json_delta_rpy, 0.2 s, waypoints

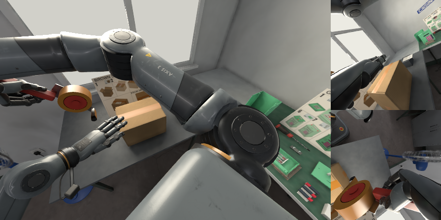R 637 41 426, 37 -71 -59, 20 69 -70, 16, tips 18 32 123, 25 65 124, 6 63 125, -13 55 120. L 402 -48 243, 12 -42 -90, -24 87 -44, 28, tips 58 -103 74, 33 -143 96, 6 -153 101, -22 -144 97. Base. Head -45 48. Camera 107 -57 674, 47 -47 -74, -71 -71 0

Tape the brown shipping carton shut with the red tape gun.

{"right": {"position": {"x": -1.2, "y": 2.7, "z": 0.9}, "rotation": {"roll": -0.5, "pitch": 0.1, "yaw": 0.0}, "grip": 0.01, "thumb": {"thumb_x": 1.0, "thumb_y": 32.9, "thumb_z": -15.9}, "index": {"index_x": -1.0, "index_y": -20.9, "index_z": -8.0}, "middle": {"middle_x": 0.0, "middle_y": -13.4, "middle_z": -5.2}, "ring": {"ring_x": 0.0, "ring_y": -3.0, "ring_z": -1.0}}, "left": {"position": {"x": -0.5, "y": 2.1, "z": 0.8}, "rotation": {"roll": 0.0, "pitch": 0.0, "yaw": 0.5}, "index": {"index_x": 0.1, "index_y": 0.1, "index_z": 0.1}, "middle": {"middle_x": 0.0, "middle_y": 0.4, "middle_z": 0.1}, "ring": {"ring_x": 0.1, "ring_y": -0.1, "ring_z": -0.2}}, "base": {"forward": 0.1, "left": 0.0, "turn_left": 4.1}}
